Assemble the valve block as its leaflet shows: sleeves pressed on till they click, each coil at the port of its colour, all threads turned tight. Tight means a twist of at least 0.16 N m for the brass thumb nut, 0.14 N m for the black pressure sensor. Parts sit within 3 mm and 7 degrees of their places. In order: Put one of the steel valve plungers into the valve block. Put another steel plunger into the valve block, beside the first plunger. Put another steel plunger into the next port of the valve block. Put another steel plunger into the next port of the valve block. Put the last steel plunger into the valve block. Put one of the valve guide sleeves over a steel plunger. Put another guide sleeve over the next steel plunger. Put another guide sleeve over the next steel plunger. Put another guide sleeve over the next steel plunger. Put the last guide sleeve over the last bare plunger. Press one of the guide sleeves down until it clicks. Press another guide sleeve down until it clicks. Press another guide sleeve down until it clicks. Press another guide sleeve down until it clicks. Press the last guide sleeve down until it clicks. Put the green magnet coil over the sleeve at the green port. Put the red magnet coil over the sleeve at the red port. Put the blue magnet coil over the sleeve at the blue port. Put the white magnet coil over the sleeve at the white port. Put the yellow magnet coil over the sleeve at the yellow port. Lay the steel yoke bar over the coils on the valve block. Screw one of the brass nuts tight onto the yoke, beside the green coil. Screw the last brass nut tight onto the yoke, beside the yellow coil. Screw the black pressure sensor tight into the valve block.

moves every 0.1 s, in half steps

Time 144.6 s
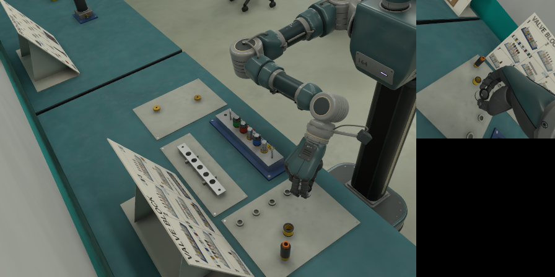C546 R541707397500600500434500425020t515528624i525563625m506562625r490543556l478542551e513664484

R457474594502512500500
R457486596502512500500
R457494598500512500500
R457498598500512500500
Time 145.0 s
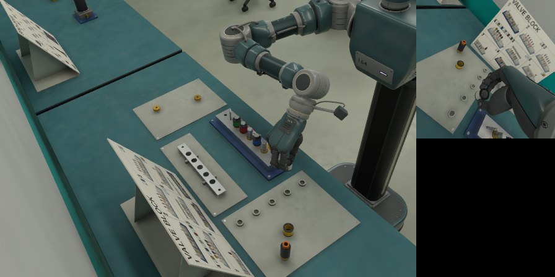C546 R531704417500600499428499431020t515528624i525563625m506562625r490543556l478542551e506662502

R457500598502512500500
R457500596502510500500
R457500594502510500500
R457500596502512500500
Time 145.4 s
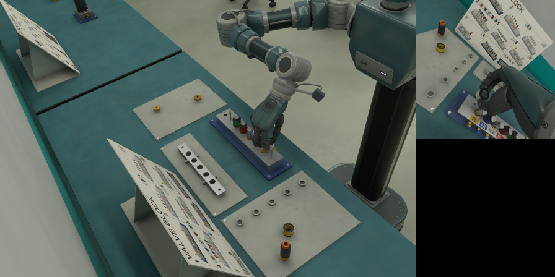C546 R522704437500600500423500437020t515528624i525563625m506562625r490543556l478542551e503662525

R457502596502512500500
R457502594502512500500
R461502584500510502500
R467504572500508502500
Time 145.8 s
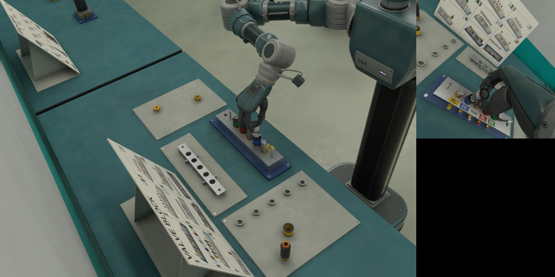C546 R513705456500600500418499443020t515528624i525563625m506562625r490543556l478542551e507661547

R480510550502506500500
R490514528
R496514510
R500510502
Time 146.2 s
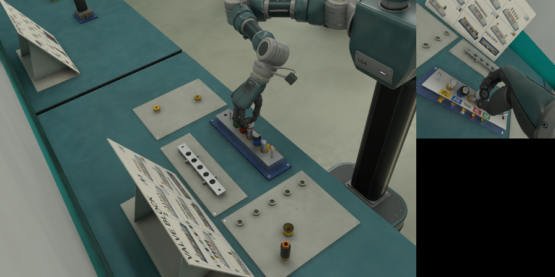C546 R510707462500600501417500445020t515528624i525563625m506562625r490543556l478542551e510661556

hold
hold
Rt502512497i498493498
hold
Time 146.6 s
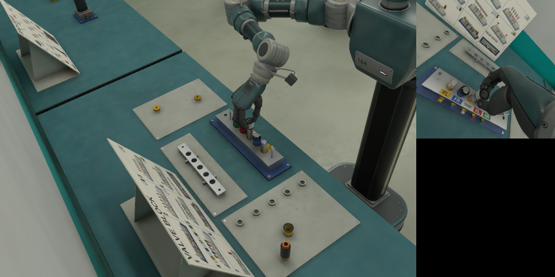C546 R510708462500600501417500445020t515528624i524563625m506562625r490543556l478542551e510661556

hold
R502506498
R504512498
R504514500
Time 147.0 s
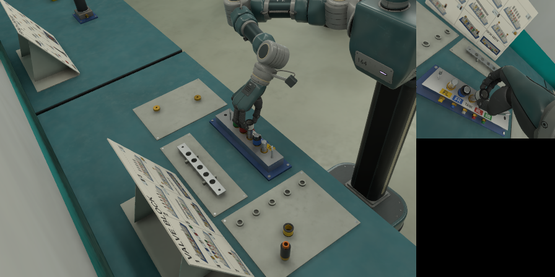C546 R510709462500600501417501445020t516528624i524563625m506562625r490543556l478542551e510662556

R504512500
R502514500
R502520500
R502524500
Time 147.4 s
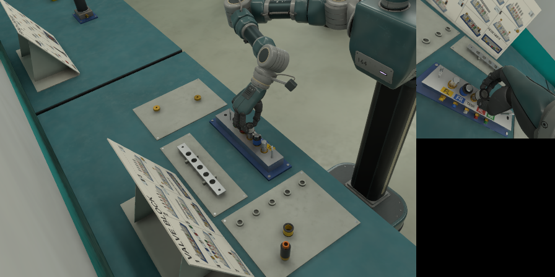C546 R510713462500600501417501445020t516528624i524563625m506562625r490543556l478542551e510664556

R502526500498502500500
R502524498
R502522500
R502514498
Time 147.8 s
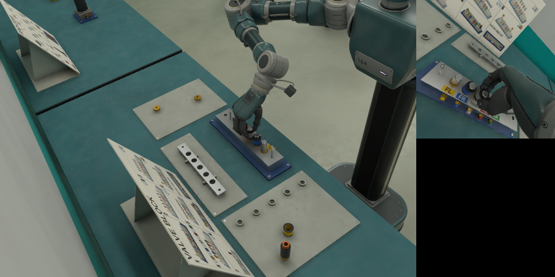C546 R510718462500600500416500445020t516528624i524563625m506562625r490543556l478542551e511666556

R502508500
R504504498
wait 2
R502498500
Rt501509498i499494499m500497499
Rt500503500i500498500m500499500
